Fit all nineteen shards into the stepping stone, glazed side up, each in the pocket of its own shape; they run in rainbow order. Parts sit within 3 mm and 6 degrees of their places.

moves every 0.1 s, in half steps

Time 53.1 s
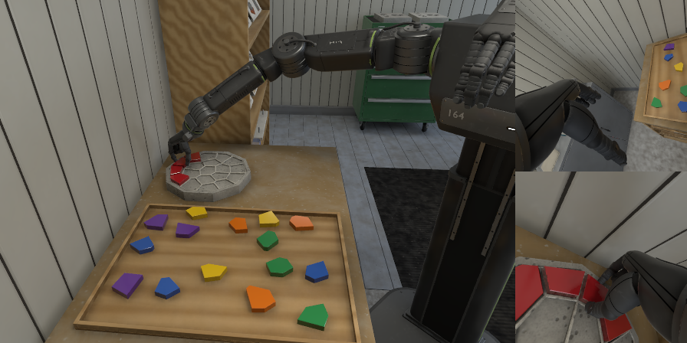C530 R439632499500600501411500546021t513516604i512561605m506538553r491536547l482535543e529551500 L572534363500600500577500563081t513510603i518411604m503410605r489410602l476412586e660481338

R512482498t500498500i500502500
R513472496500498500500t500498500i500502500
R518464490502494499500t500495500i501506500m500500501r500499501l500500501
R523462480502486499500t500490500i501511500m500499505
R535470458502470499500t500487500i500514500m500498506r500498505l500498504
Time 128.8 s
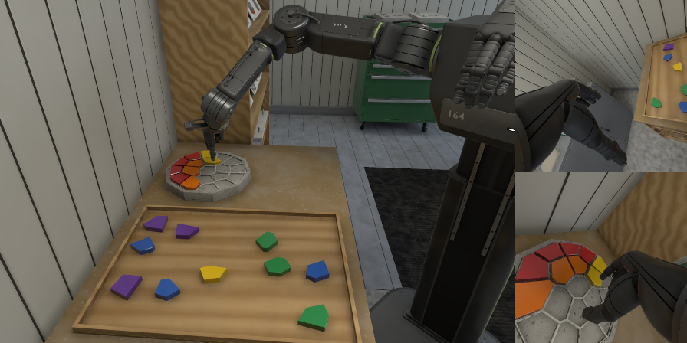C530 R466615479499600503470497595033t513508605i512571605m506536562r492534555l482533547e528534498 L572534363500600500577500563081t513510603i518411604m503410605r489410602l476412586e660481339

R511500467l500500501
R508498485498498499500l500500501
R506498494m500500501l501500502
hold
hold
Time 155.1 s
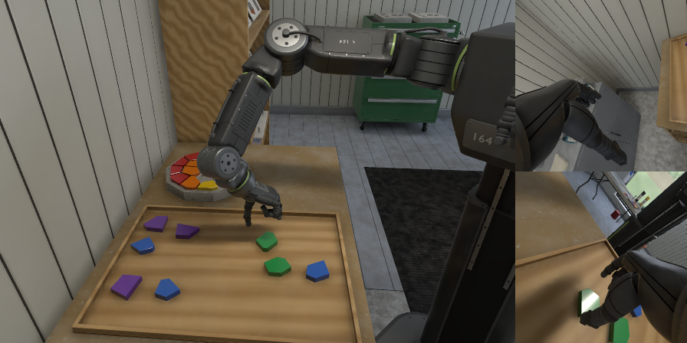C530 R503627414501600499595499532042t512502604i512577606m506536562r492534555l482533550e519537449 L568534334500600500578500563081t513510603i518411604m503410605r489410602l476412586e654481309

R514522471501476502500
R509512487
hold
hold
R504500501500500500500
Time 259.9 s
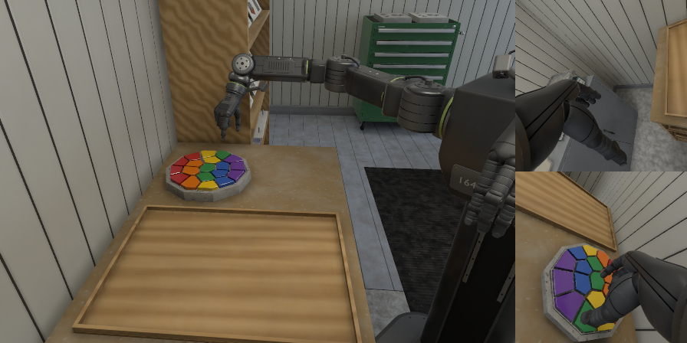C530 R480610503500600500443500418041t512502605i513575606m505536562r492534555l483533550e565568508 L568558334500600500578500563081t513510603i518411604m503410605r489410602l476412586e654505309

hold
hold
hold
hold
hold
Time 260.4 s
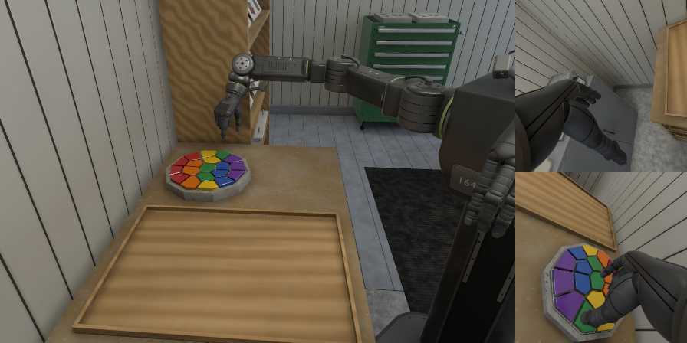C530 R480610503500600500443500418041t512502605i513575606m505536562r492534555l483533550e565568508 L568558334500600500578500563081t513510603i518411604m503410605r489410602l476412586e654505309

done
